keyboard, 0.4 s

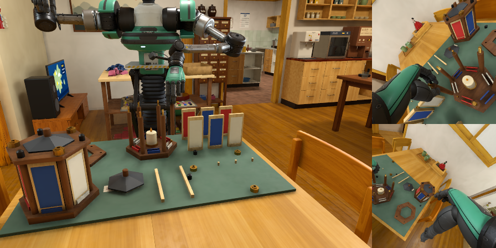R -488 -90 973, 1 100 0, 38 -1 -93, 96, tips 15 -12 123, 21 106 124, 4 106 125, -13 107 122, -28 104 102. L -59 244 965, 0 100 0, 4 0 100, 8, tips 18 -39 124, 22 -62 124, 4 -62 123, -10 -40 66, -21 -39 60. Base. Camera 468, 0 34 94, 100 0 0

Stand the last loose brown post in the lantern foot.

L> a6 f19 w9 x8
